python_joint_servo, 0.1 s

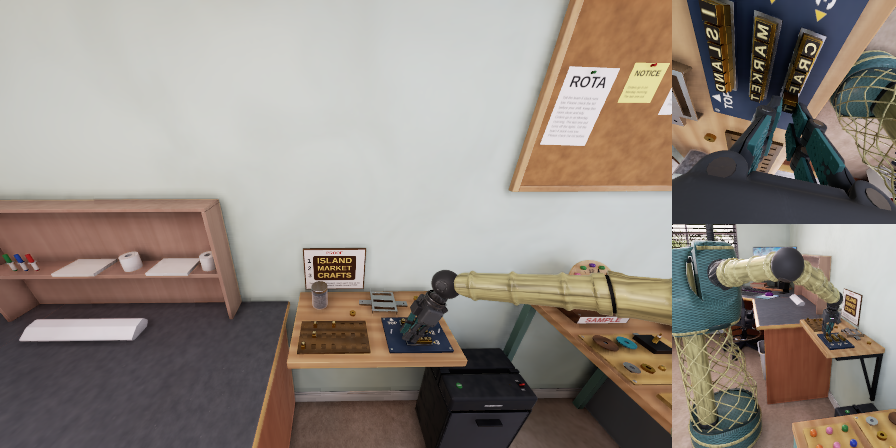R joints 131 75 28 115 -72 -51 -51, 608 -421 59, 9 36 -93, -97 25 0, 17. Torso joints 718. Base. Camera 139 -26 730, 88 -24 -41, -26 -96 0
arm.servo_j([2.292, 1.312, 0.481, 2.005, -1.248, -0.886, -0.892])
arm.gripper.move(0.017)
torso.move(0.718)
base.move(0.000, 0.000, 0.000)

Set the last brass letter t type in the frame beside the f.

arm.servo_j([2.293, 1.320, 0.477, 2.003, -1.251, -0.887, -0.898])
arm.gripper.move(0.009)
